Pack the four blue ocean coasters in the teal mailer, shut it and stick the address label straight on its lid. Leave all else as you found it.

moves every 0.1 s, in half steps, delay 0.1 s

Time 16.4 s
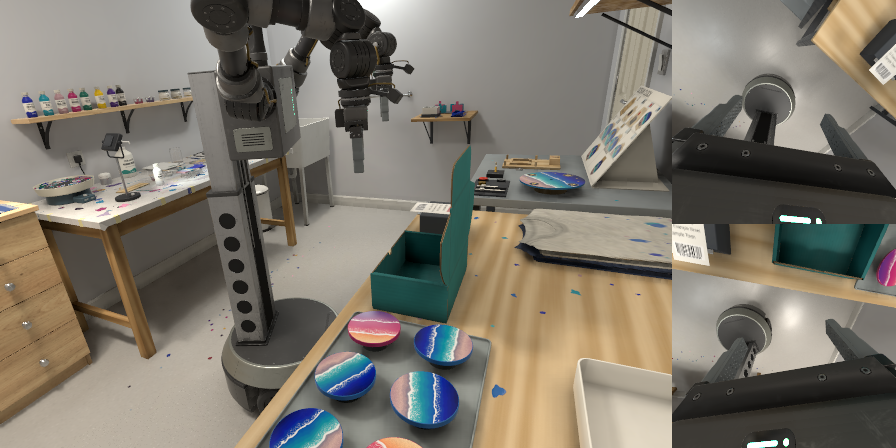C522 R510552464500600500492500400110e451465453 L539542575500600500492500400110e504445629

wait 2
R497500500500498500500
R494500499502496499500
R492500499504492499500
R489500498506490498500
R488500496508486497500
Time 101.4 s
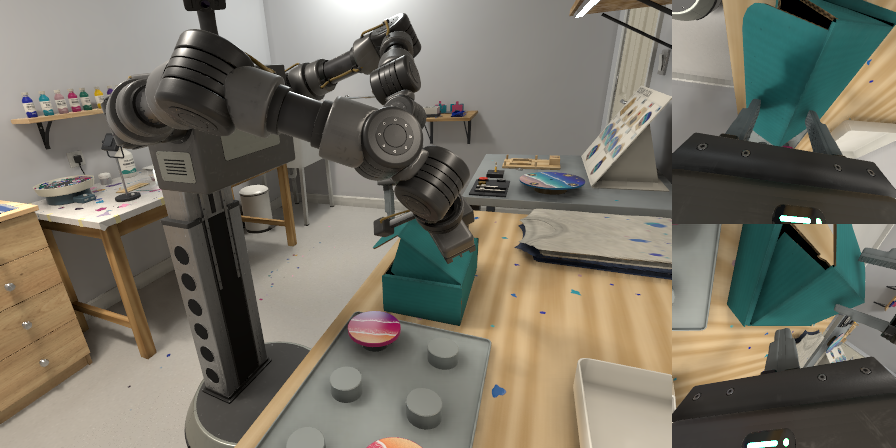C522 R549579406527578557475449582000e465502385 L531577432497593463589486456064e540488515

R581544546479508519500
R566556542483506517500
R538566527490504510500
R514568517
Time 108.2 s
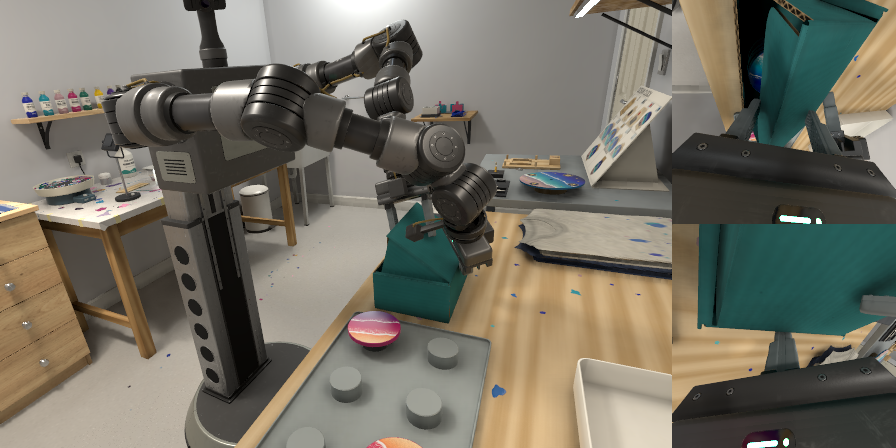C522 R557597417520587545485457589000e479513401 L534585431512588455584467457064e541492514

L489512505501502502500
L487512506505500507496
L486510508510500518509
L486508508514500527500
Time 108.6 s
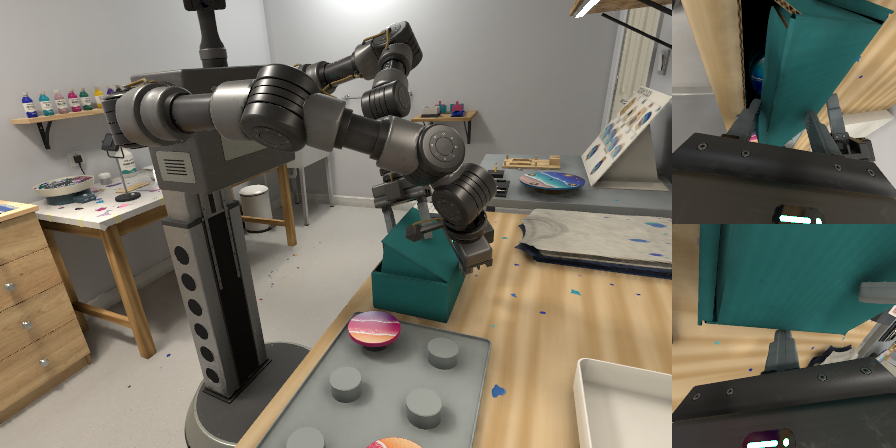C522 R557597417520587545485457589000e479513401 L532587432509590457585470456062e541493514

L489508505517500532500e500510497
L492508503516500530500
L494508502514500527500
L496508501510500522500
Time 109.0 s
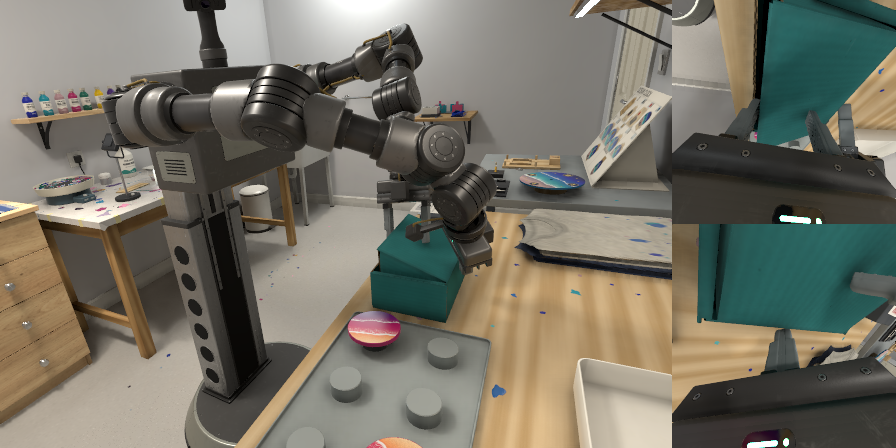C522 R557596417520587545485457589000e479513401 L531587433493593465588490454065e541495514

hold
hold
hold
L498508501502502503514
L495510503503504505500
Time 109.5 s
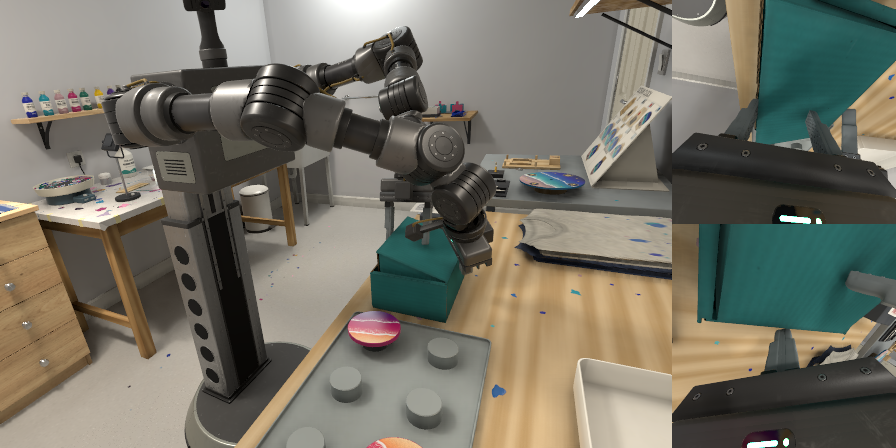C522 R557596417520587545485457589000e479513401 L530587433489594467589494454065e541496513

L492510506505504507500
L492510506
L492512506503502505500
L492514506503502505500
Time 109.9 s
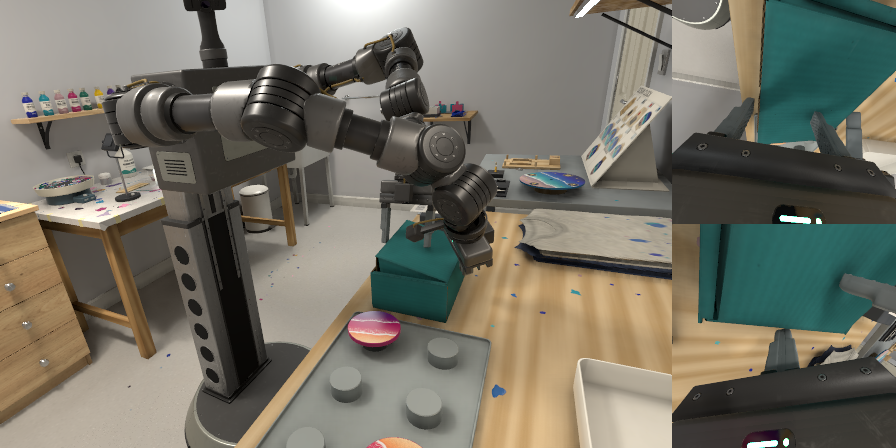C522 R557597417520587545485457589000e479513401 L530589434486594469588497452080e541497513

L492514503505502507500
L494514502
L496516501
L496516501
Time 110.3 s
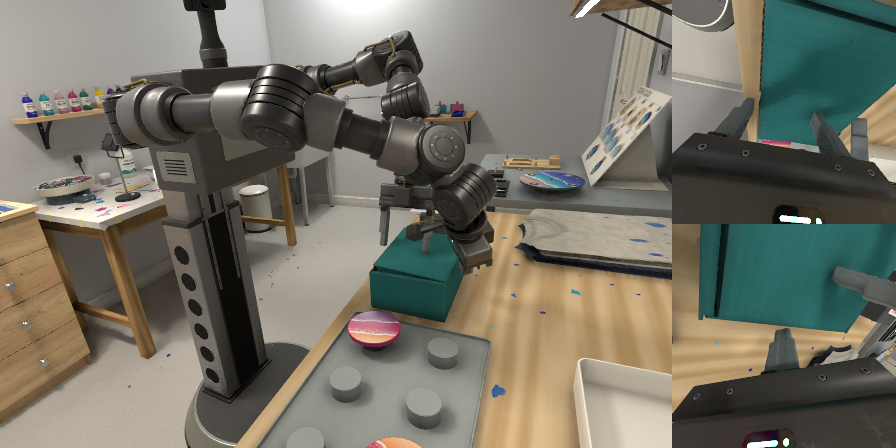C522 R557597417520587545485457589000e479513401 L529591434483594471587500451080e541499512

L497516502
L497512502
hold
hold
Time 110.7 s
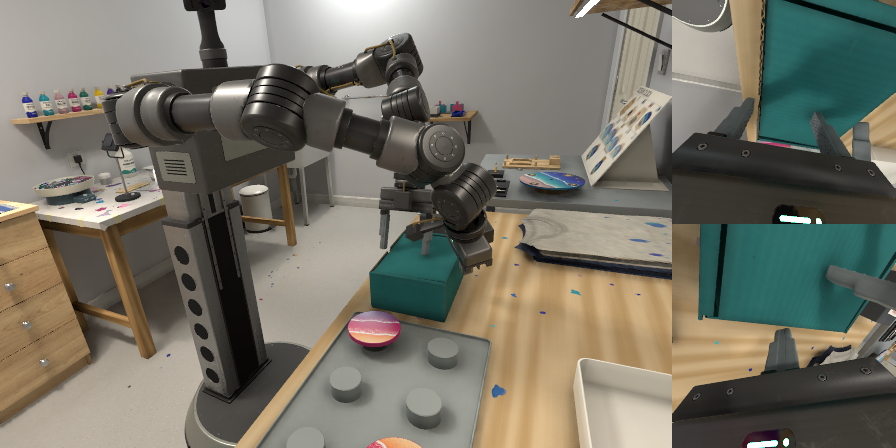C522 R557596417520587545485457589000e479513401 L529593435484594470587499451080e541499512

hold
R507490495 L496496501
R511476495 L498480504503500505497
R514448492 L508450514505502504500
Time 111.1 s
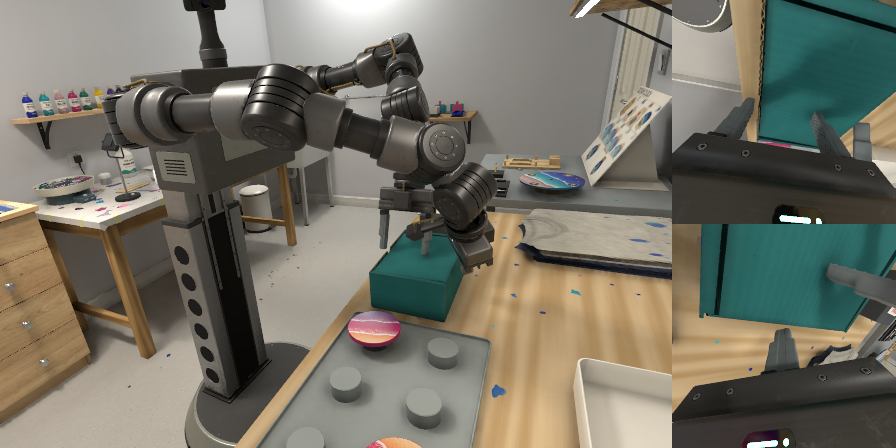C522 R558595416520587545485457589000e480512402 L528592435483594471587500451079e541499512

R510430500498496497534 L522428531504504499497
R502434530493488483500 L540430560508508494497
R491454567487478470500 L554448584511512492500
R483478595483470458500 L564460599516514491497
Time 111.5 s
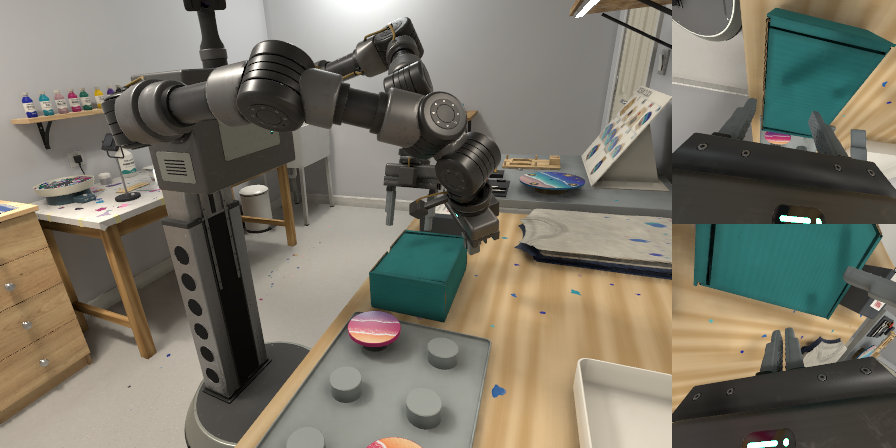C522 R559584419524587544478461589013e479505401 L534580442484596475586501448074e542490517

R481494606481466452500 L567462602518514490500
R479502610480466451500 L567464602516514489497
R478504611480466451500 L567464599516514489500e498446550
R479504613477466450500 L567464599515514490497e501456550
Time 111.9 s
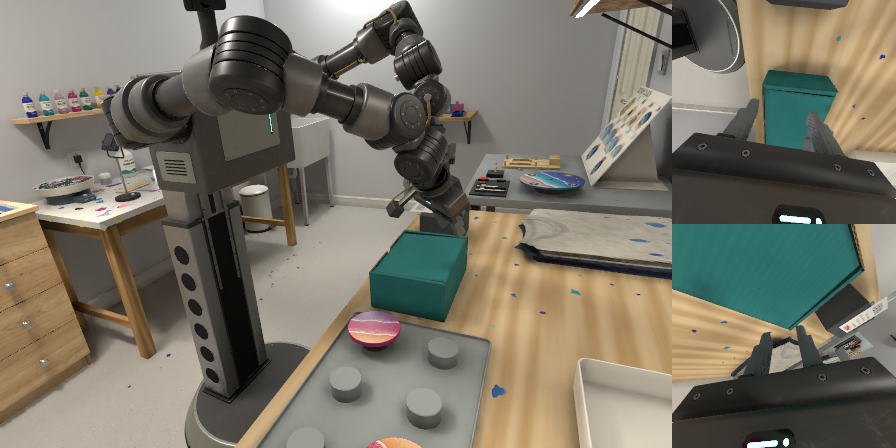C522 R554583442544581540446488583034e471498393 L548572464490599488580501440068e544478531

R479506610476466451500 L568464601515514490500e505468553
R479506610471468452500 L563466597515514490497e512484555
R480504611468470454500e531514537 L559470588515512490500e508486546
R479504610465474454500e538524544 L543476565511508492497e506494533
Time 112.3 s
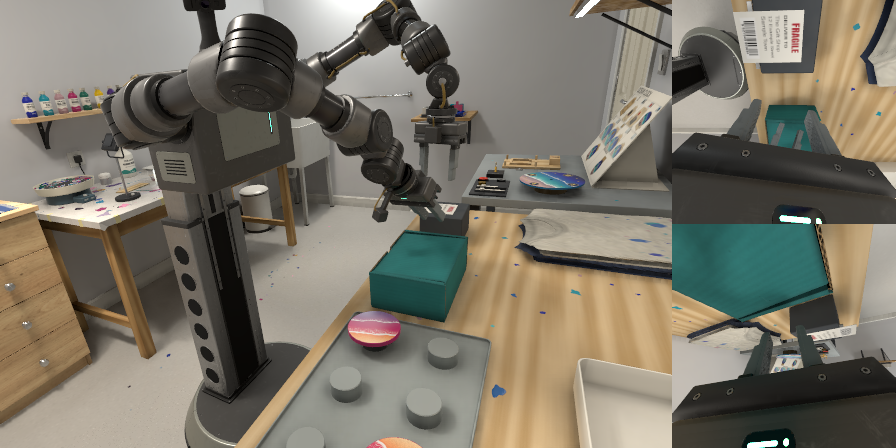C522 R550584464560571537431523569034e475498398 L560566483496600498574501433062e545473542

R478504608463476455500e543526558 L529484541507506495500e508500521
R478504608462476453500e550522575 L513492518503502498497e507506510
R480502607462476456500
R481504601463478458500e546530587 L501500502502500499497
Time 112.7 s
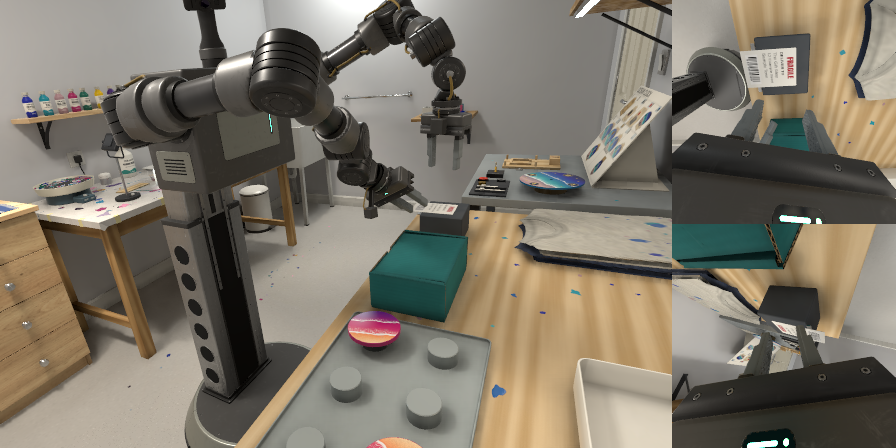C522 R546584482573560532433554550034e482501407 L564563489498600501573502431056e546473545

R483502590466482462500e534548566
R485500566475486471500e521550541 L499500498500500500497
R491500543485492481500e513540525
R497500519493496490500e506520513 L499500498500500500497
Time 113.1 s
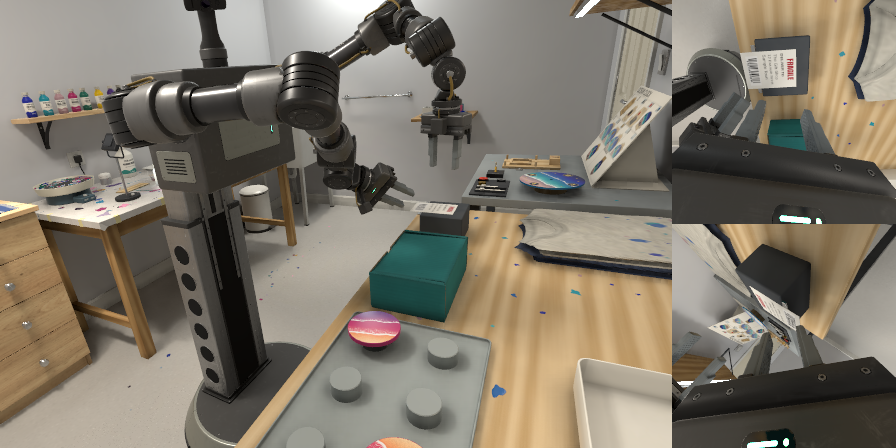C522 R543585499582548530444578528034e489510422 L564564489498600501573502431050e546473545

hold
L498500501500500500497
hold
L499500498500500500497
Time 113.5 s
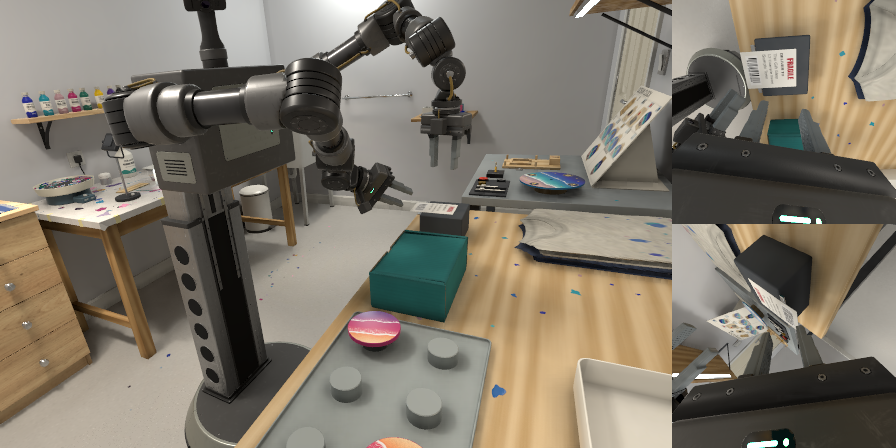C522 R543585500583547530445579527034e489511422 L564564489498600501573502431044e546473545

hold
L500500500500500500497
L500500500
L500500500500500500497
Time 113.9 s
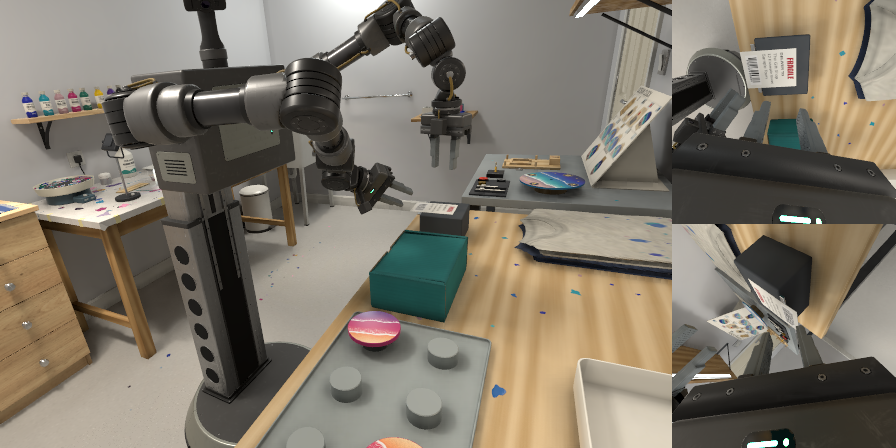C522 R543585500583547530445579527034e489511422 L564564489498600501573502431038e546473544

hold
L500500500500500500497
hold
L500500500500500500497
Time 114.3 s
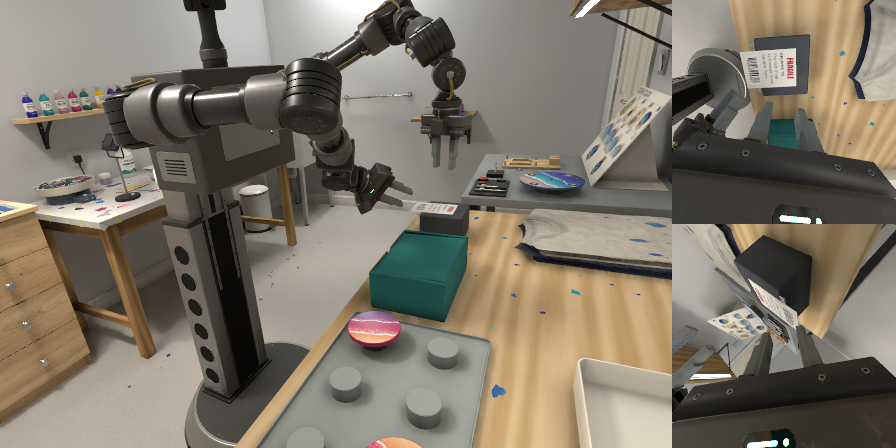C522 R543585500583547530445579528034e489511422 L564564489498600501573502431032e546473544

R498500501
L499500498500500500497
hold
L500500500500500500497
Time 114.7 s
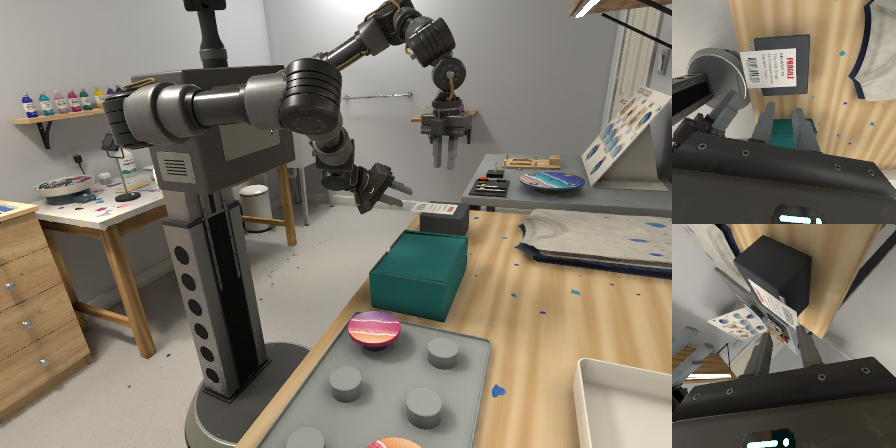C522 R542585500583547530445579527034e489511422 L564564488498600501573502431026e546473544

hold
L500500500500500500497
hold
L500498500500500500497
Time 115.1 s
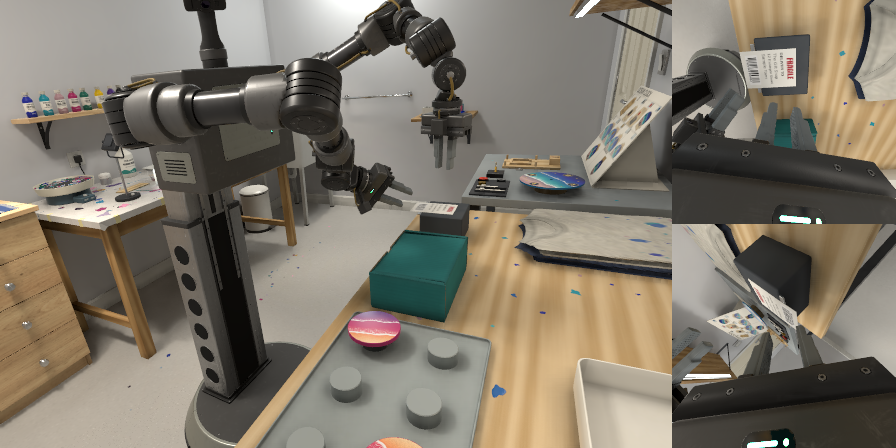C522 R542585500583547530445579527034e489511422 L564564488498600501573502431020e546473544

hold
L500500500500500500497
hold
L498500501500500500497
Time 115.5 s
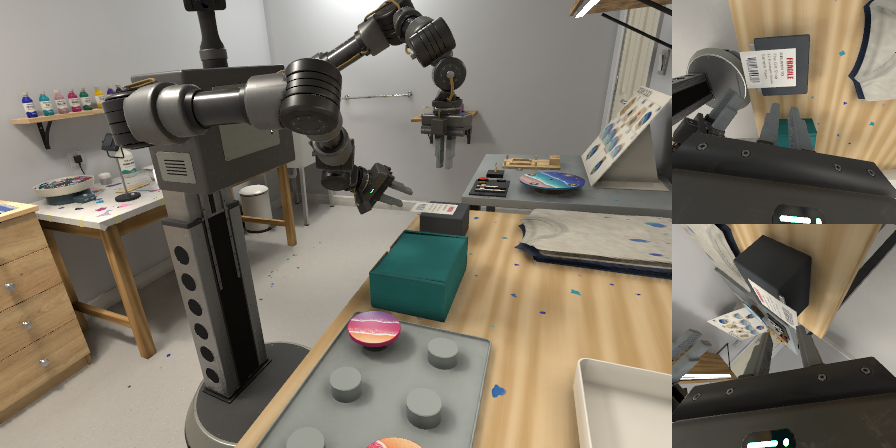C522 R542585500583547530445579527034e489511422 L564564488498600501573502431014e546473544

hold
L500498500500500500497
hold
R500500500 L499500498500500500497
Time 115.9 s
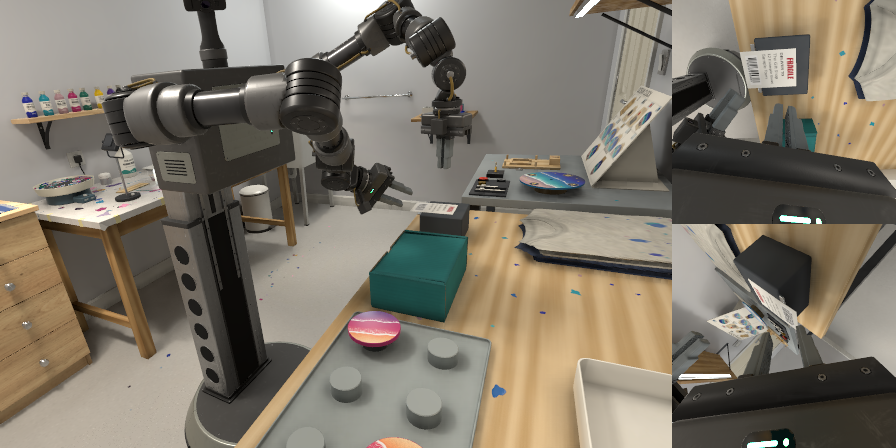C522 R542585500583547530445579527034e489511422 L564564489498600501573502431006e546473544

R508508504
R517518507e500530500
R528530512e502550499
R535536512e498566497
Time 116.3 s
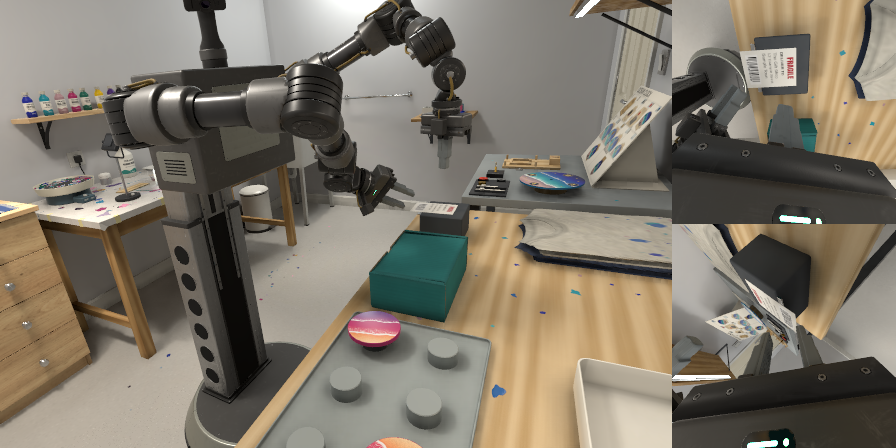C522 R545588501583547530445579527034e490516423 L564564488498600501573502431000e546473544

R538534515e498564504 L500500500
R535526512e499544506
R527506510
R519488506
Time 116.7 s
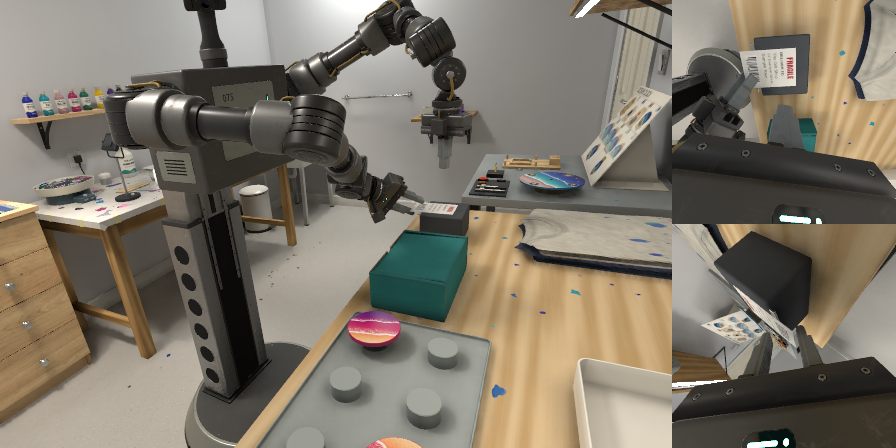C522 R552593504583547530445579528034e490525424 L564564488498600501573502431000e546473544

R508476504
R504472502
R504480502502500499497
hold
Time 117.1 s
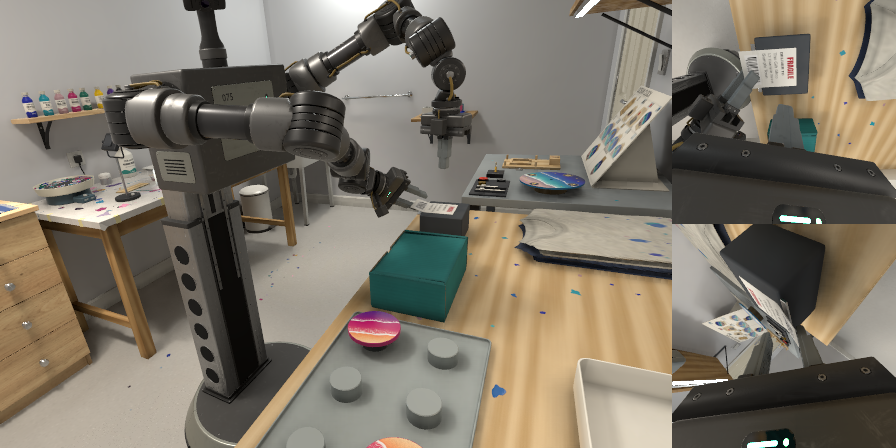C522 R553589504583547530445579528034e490523424 L564564488498600501573502431000e546473544

hold
R499500498500500500497
hold
R499500498500500500497
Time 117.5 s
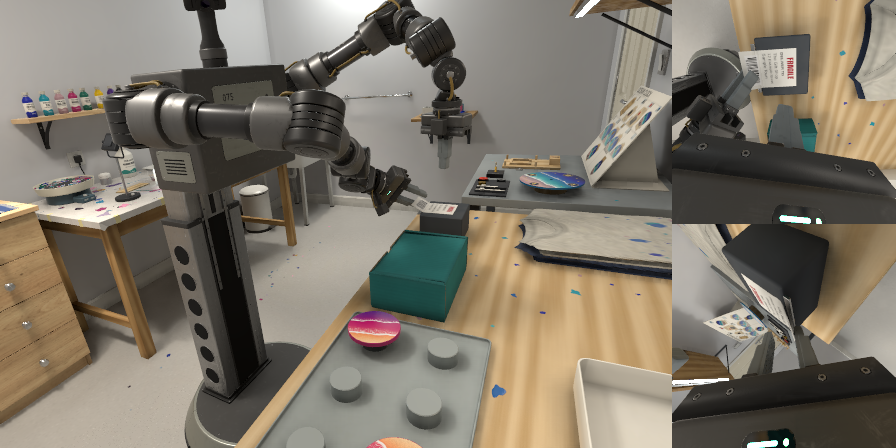C522 R553589504583547530445579528028e490523423 L564564488498600501573502431000e546473544

hold
R500500500500500500497
hold
R500500500500500500497
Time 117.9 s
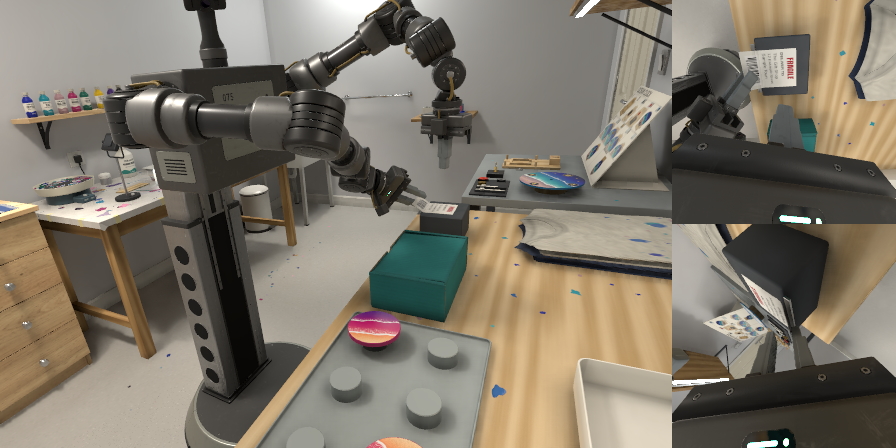C522 R553589504583547530445579528022e490523423 L564564488498600501573502431000e546473544

hold
R498500501500500500497
hold
R500500500500500500497
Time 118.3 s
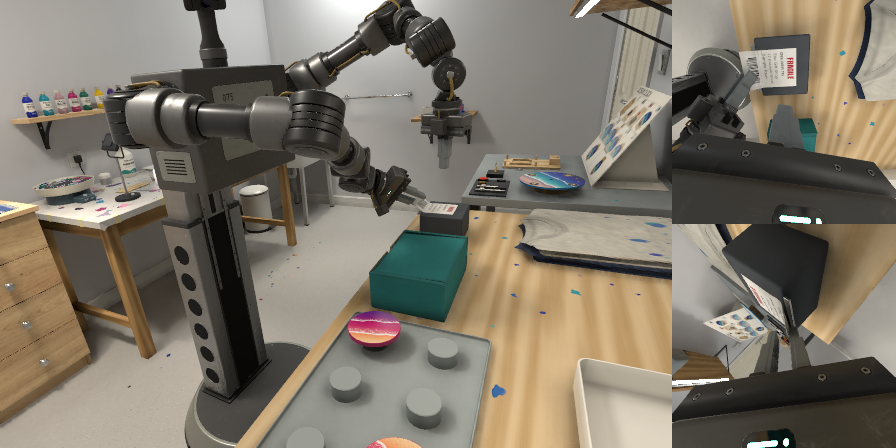C522 R553589504583547530445579528016e490523423 L564564488498600501573502431000e546473544

hold
R500498500500500500497
hold
R500500500500500500497
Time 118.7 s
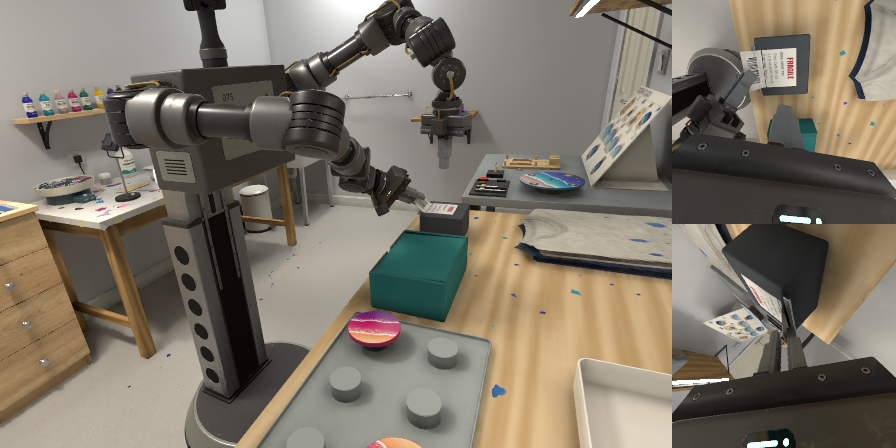C522 R553589504583547530445579528010e490523423 L564564488498600501573502431000e546473544

hold
R500500500500500500497
hold
hold
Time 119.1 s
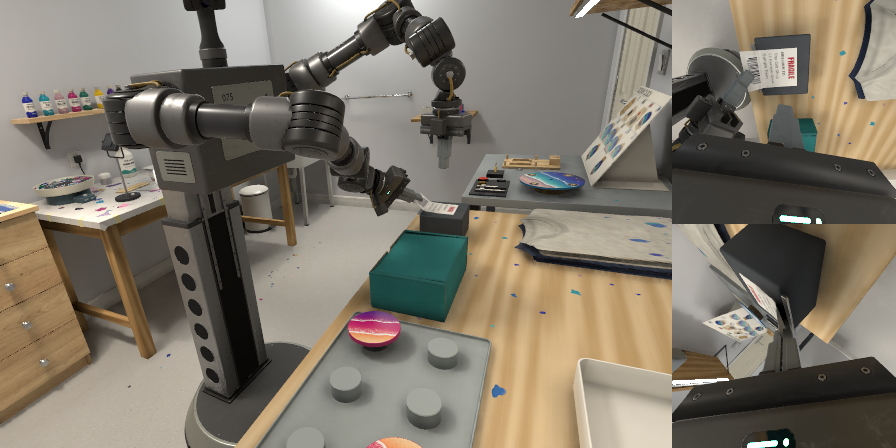C522 R553588504583547531445579528000e490523423 L564564489498600501573502431000e546473544

R502494499
R503484498
R508464494
R514446492
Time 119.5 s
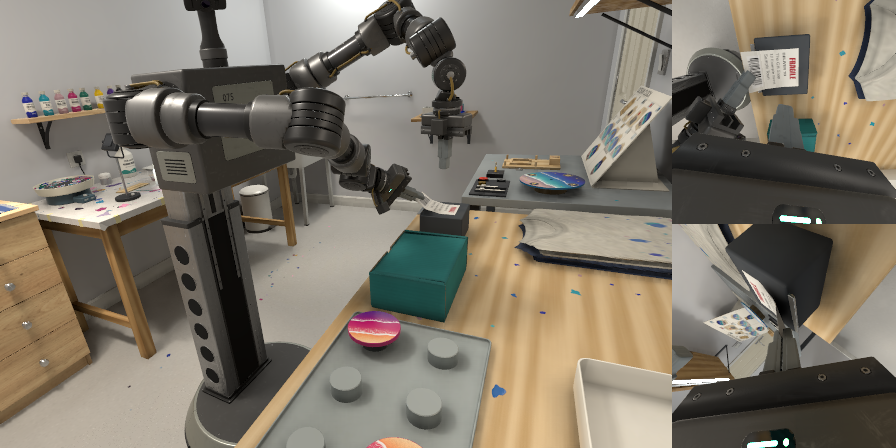C522 R554586504583547530445579528000e489521423 L564564488498600501573502431000e546473544

R513432491
R508428487
R488440479
R457462469
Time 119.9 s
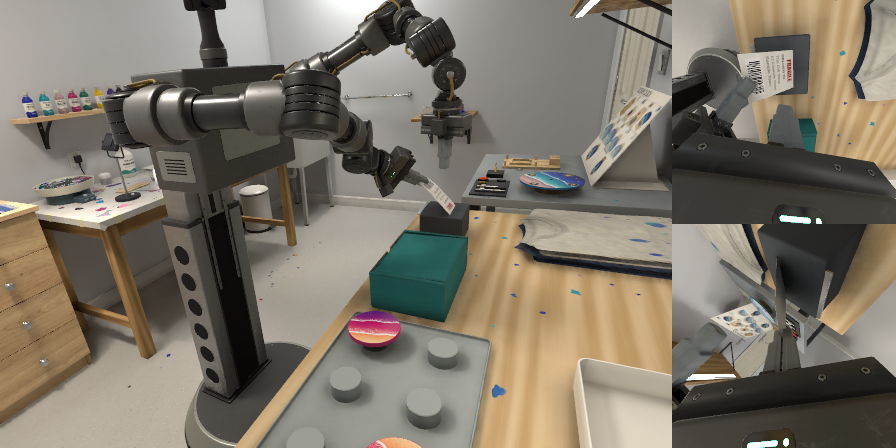C522 R556573501583547530445579528000e488512419 L564564489498600501573502431000e546473544

R429484464
R416494461
R417500455
R422500447
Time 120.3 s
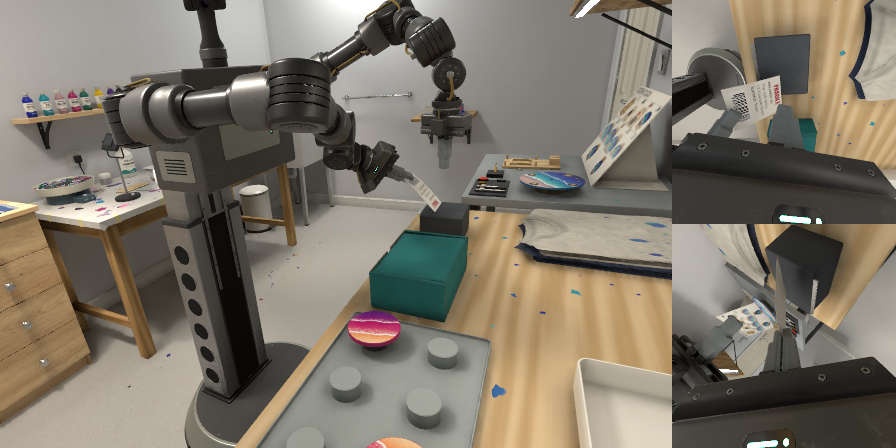C522 R541570493583547531445579528000e484510410 L564564488498600501573502431000e546473544

R429500437500502500500
R441496429
R461494420
R484490411
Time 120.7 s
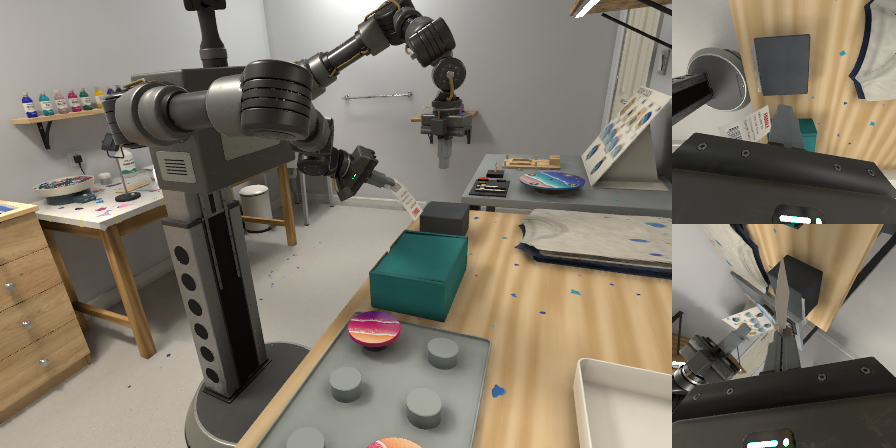C522 R530570480583547530445579528000e475511395 L564564489498600501573502431000e546473544

R508488407500502500500
R523488408
R532490409e436496440
R534492413
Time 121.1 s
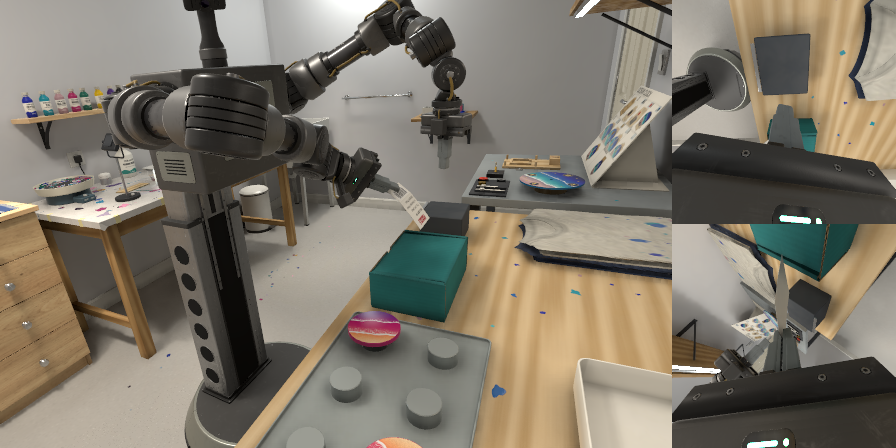C522 R533568462583547529445579529000e460513380 L564564488498600501573502431000e546473544

R531496412
R523500408500502500500
R512504406
R500508412
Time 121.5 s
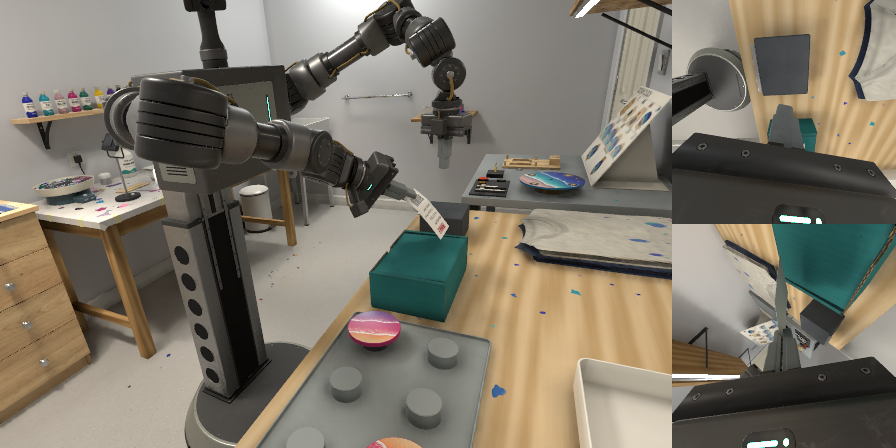C522 R538568445583547529446579529000e449513371 L564564488498600501573502431000e546473544

R492510425
R489510446e458504478
R494504470
R498502490
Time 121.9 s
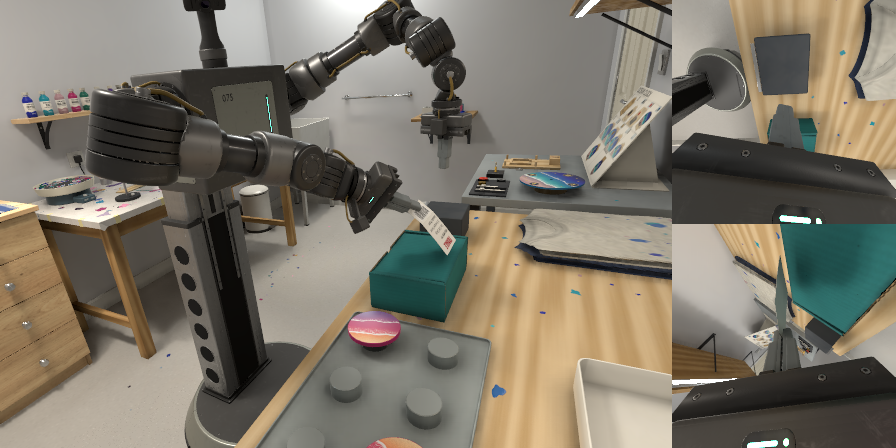C522 R536569433584547528446579529000e440514366 L564564488498600501573502431000e546473544

hold
hold
hold
R499510498 L498502487497498500500
R499520498 L495508469493496500500
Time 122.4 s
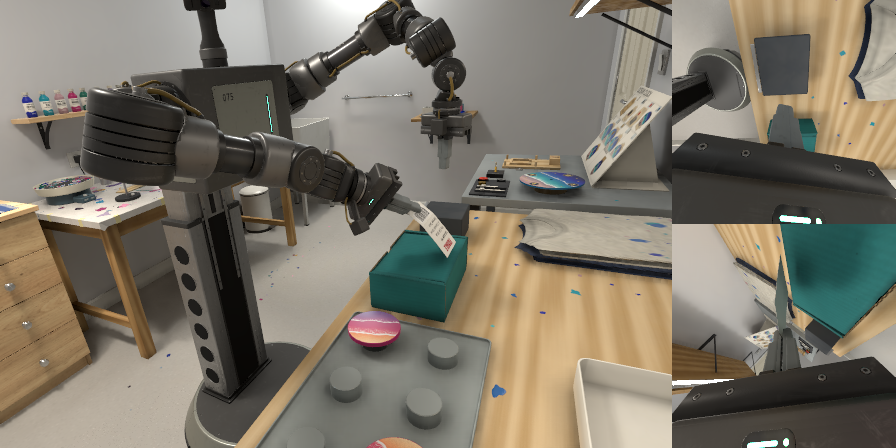C522 R536569433584547528446579529000e439515366 L564564488498600501573502431000e547473544

R497528500 L492518437487492502500
R494530502 L490526412481488504500
R489530505 L486534390476486504500
R483528507 L485534381473486504500
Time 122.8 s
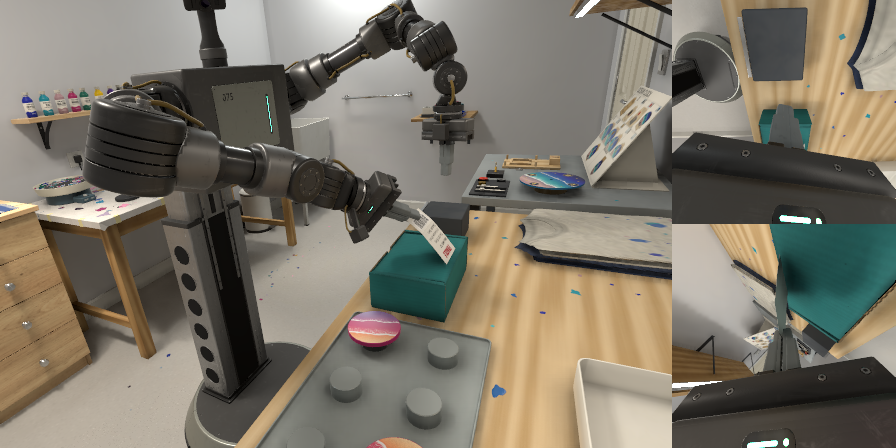C522 R536575433584547528446579529000e439520366 L562567475497600491577497436000e548480538

R481526511 L484536377471484503500
R482526510 L484534377469484505500
R486528508 L484536379471484503500
R487530506 L482536381473484504500
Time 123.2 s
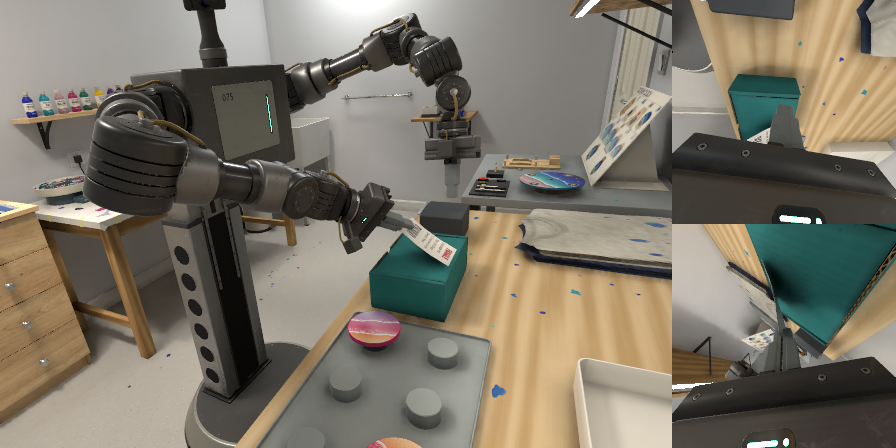C522 R532580435584547528446579529000e438525366 L560574452496596473583488445000e548491528

R489532505 L474538393480488502500
R492532503 L466538409484492501500
R494530502 L456540426
R497524502e502514503 L455540439
